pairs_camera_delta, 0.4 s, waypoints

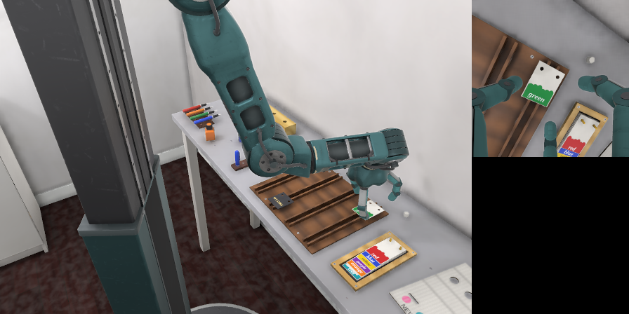R 352 112 1002, 28 72 63, 48 46 -75, 83, tips 0 -50 153, 43 25 152, -43 25 152. Base. Camera 752, -5 -81 -58

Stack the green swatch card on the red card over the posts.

position x=+9 y=+30 z=+26 rotation rx=-5.0 ry=-7.9 rz=+10.7 grip=+1 thumb thumb_x=+0 thumb_y=+0 thumb_z=+0 index index_x=+0 index_y=+0 index_z=+0 middle middle_x=+0 middle_y=+1 middle_z=+0 | base forward=+0 left=+0 turn_left=+0.0
